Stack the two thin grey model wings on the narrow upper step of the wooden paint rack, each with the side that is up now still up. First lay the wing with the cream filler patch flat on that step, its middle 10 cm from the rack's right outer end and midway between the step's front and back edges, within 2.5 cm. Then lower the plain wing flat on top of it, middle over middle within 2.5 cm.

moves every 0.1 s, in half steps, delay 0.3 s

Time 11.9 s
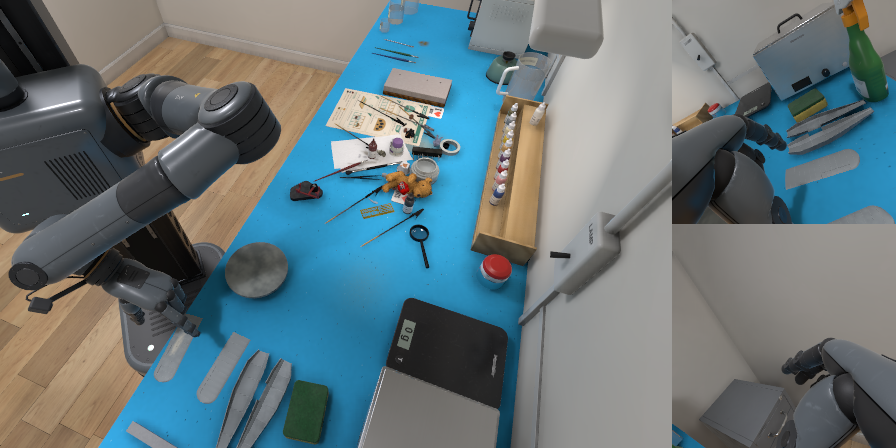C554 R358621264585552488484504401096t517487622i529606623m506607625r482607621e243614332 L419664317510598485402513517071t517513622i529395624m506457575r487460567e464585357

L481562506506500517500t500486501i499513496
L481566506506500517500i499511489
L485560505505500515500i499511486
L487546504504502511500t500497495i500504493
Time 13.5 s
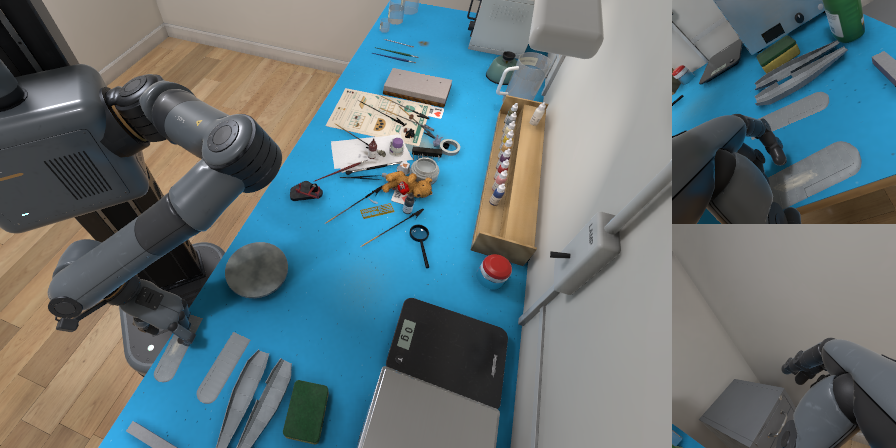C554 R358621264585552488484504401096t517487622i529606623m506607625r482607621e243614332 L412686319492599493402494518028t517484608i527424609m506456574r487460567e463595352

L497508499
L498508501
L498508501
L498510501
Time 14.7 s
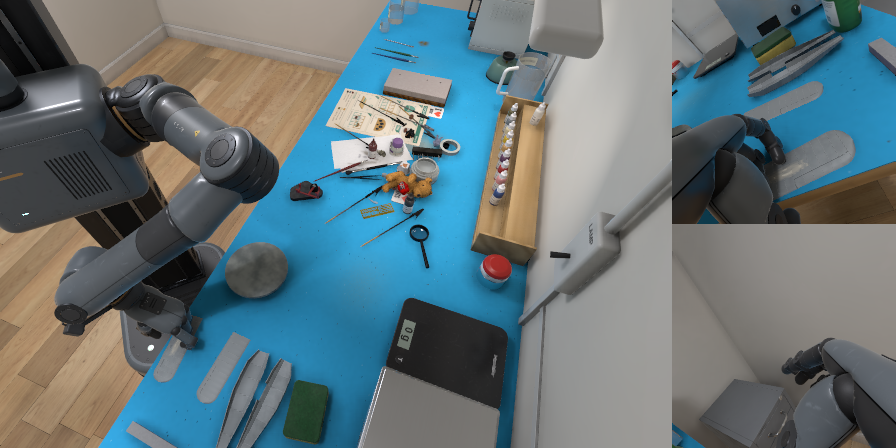C554 R358621264585552488484504401096t517487622i529606623m506607625r482607621e243614332 L412692319492599492402494518028t517484608i527424608m506456574r487460567e462599350

hold
hold
L500502500
L500504500i500499501
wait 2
L491504492500502500500
L482504485500506500500
L473502477501510502500
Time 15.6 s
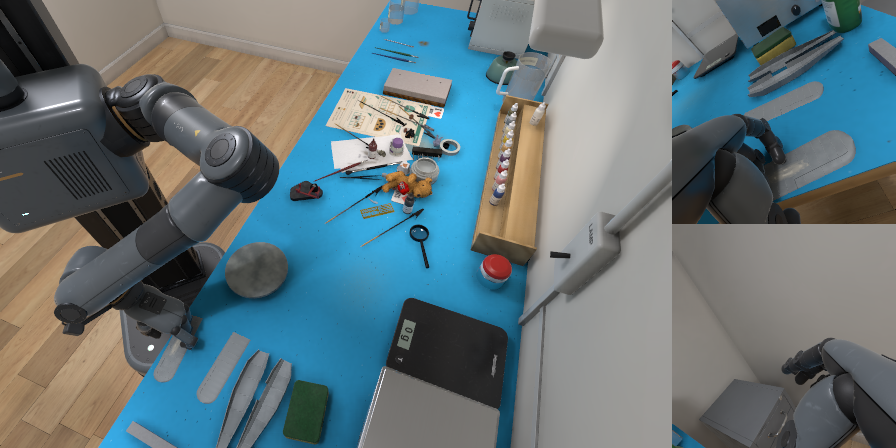C554 R358621264585552488484504401096t517487622i529606623m506607625r482607621e243614332 L412692319492599492402494518028t517484608i527423609m506456574r487460567e462599350

L470502474501512502500
L473504475500510500500
L477504480500508500500
L488502489501506502500
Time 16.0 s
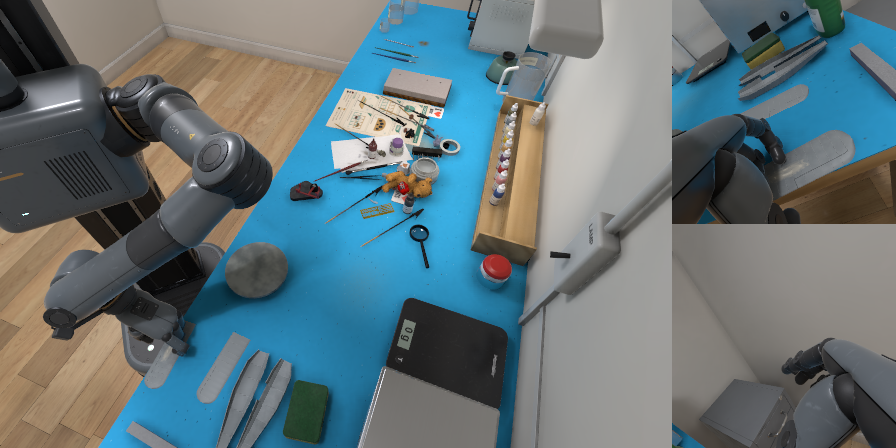C554 R358621264585552488484504401096t517487622i529606623m506607625r482607621e243614332 L408692315492599492403494523028t517484608i527423609m506456574r487460567e460599347

hold
L499504498
hold
L500502500
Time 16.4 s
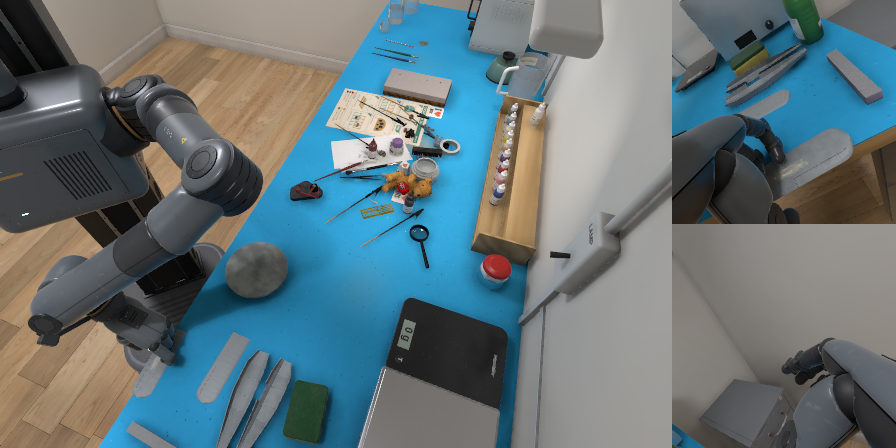C554 R358621264585552488484504401096t517487622i529606623m506607625r482607621e243614332 L404692312491599492404494528028t517484608i527423609m506456574r487460567e456600345

L501496497499496498500i500498502
L505492496499492496500
L518496492497494492500i500499500
L528504489497498491500i500501499
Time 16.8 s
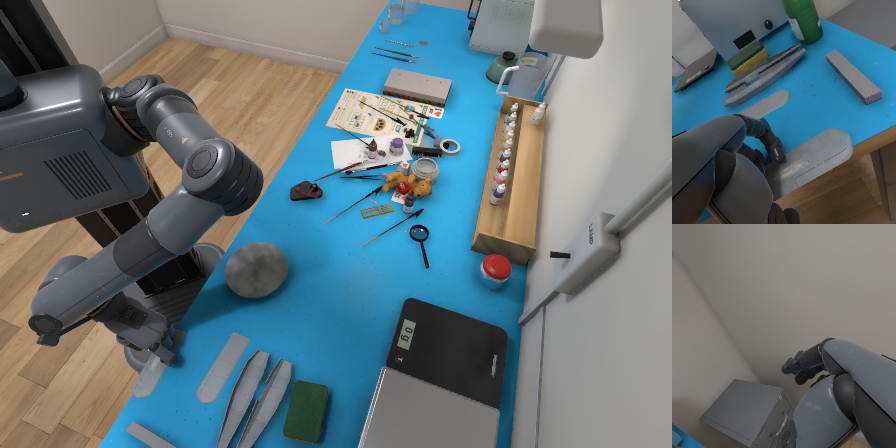C554 R358621264585552488484504401096t517487622i529606623m506607625r482607621e243614332 L404692312491599492404494528028t517484608i527423609m506456574r487460567e457600345

L521510493
L508512499i500501499
L502508499
L500504500
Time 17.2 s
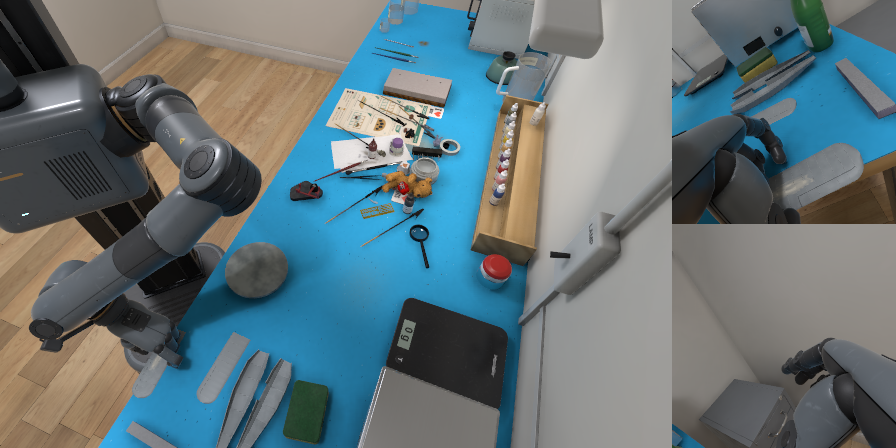C554 R358621264585552488484504401096t517487622i529606623m506607625r482607621e243614332 L408691310497599490403500524029t517484608i527422610m506456574r487460567e456599344

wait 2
Lt500494500i500505501
Lt500489500i499511501
L498504501t500499499i500501500r500500499
Lt500500499i500499500m500500498r500500498
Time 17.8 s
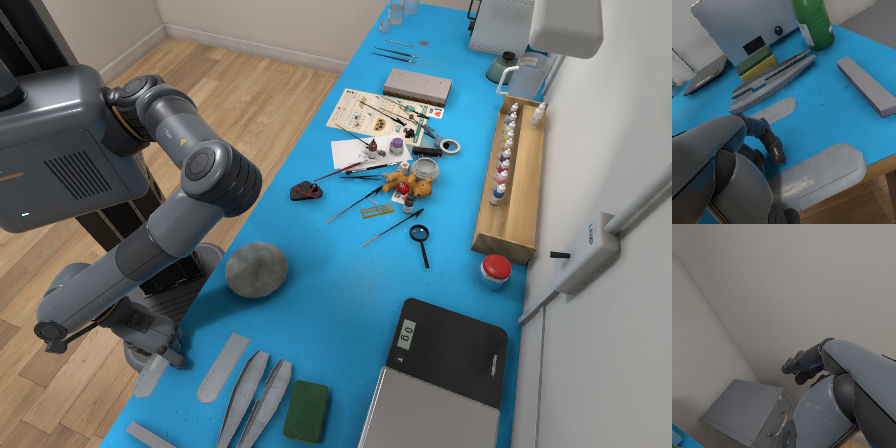C554 R358621264585552488484504401096t517487622i529606623m506607625r482607621e243614332 L409693310497599490403500524028t517484608i527423608m506456574r487460567e456600344

L498504501r500500497
Li500500501m500500497
hold
hold
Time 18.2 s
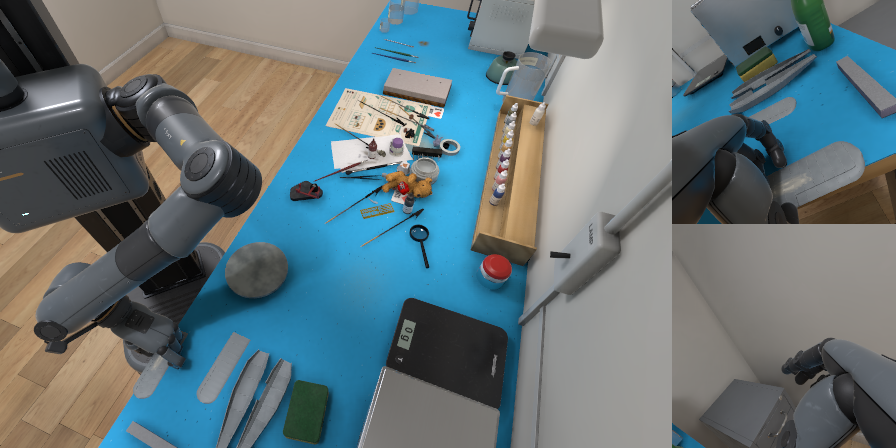C554 R358621264585552488484504401096t517487622i529606623m506607625r482607621e243614332 L409693310497599490403500524022t517480607i526427608m506456574r487460566e456600344

Lt500499500i500501500
hold
hold
Lr500499499
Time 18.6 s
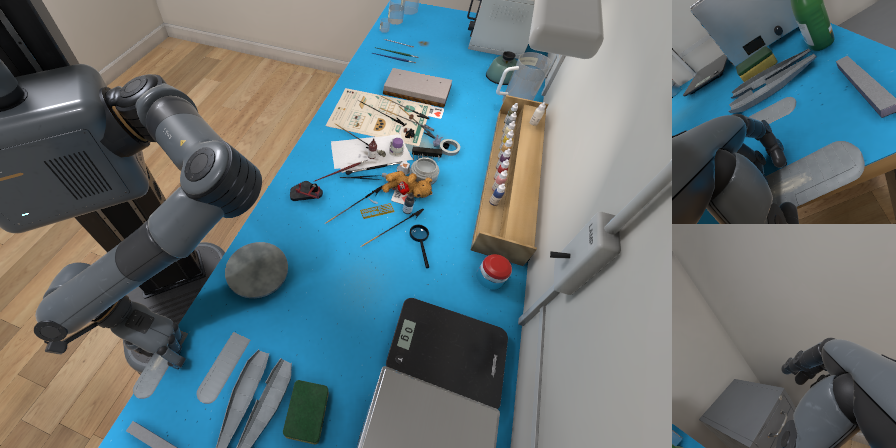C554 R358621264585552488484504401096t517487622i529606623m506607625r482607621e243614332 L409693310497599490403500524021t517479607i526427608m506456571r487460564e456600344

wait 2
L498502501499500498500
L496504501498500494500
L494506502497502492500
L494506502497500492500
